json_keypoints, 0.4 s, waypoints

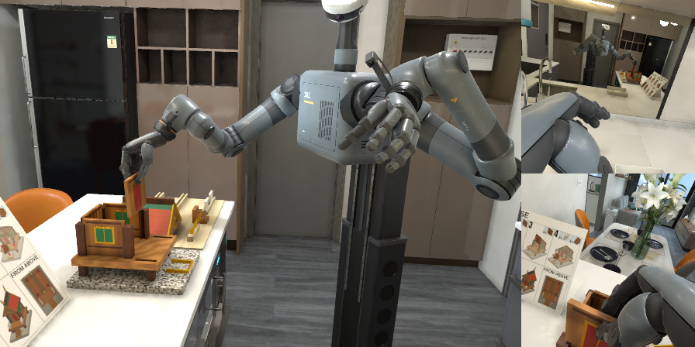R 642 -30 1184, 18 36 -91, 90 -43 1, 1, tips 17 38 123, 24 57 125, 6 56 125, -14 43 56. L 331 493 1361, 75 -3 -66, -15 -98 -13, 96, tips 17 13 122, 29 -106 123, 6 -107 125, -18 -107 121. Base. Camera 734 1045 1493, -37 -89 -27, -93 37 3
{"right": {"points": [620.5, -73.8, 1293.3, 632.5, -25.6, 1183.5, 651.9, -34.7, 1183.7], "thumb": [17.4, 38.3, 123.3], "index": [24.4, 56.8, 124.5], "middle": [5.6, 55.8, 124.5], "ring": [-13.6, 43.2, 56.0]}, "left": {"points": [240.3, 497.0, 1440.3, 322.1, 436.6, 1354.2, 339.3, 550.4, 1368.8], "thumb": [16.8, 12.6, 122.0], "index": [29.1, -106.0, 123.5], "middle": [5.6, -106.9, 124.6], "ring": [-18.0, -107.0, 121.0]}, "base": [0.0, 0.0, 0.000]}

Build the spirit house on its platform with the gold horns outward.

{"right": {"points": [620.7, -74.4, 1283.6, 633.6, -26.0, 1174.1, 651.7, -34.5, 1174.2], "thumb": [23.3, 71.5, 106.2], "index": [23.4, 38.5, 116.4], "middle": [5.6, 38.4, 114.6], "ring": [-13.5, 43.2, 55.9]}, "left": {"points": [239.8, 495.5, 1441.0, 321.6, 435.2, 1354.8, 338.9, 548.9, 1369.5]}}
